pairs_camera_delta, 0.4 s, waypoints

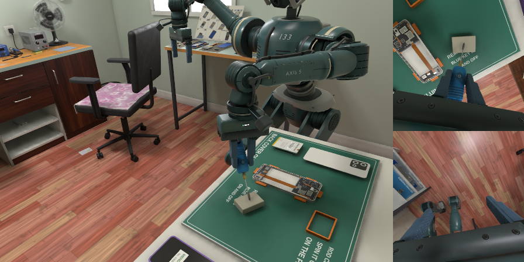R -62 -319 1172, 5 87 49, -54 -39 75, 110. L 112 74 666, 7 91 41, -99 12 -11, 29. Base. Camera 492, -5 -87 -49

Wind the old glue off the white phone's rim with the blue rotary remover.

L: position x=+0 y=+0 z=+2 rotation rx=+0.1 ry=+0.0 rz=+0.0 grip=-29 | base forward=+0 left=+0 turn_left=+0.0
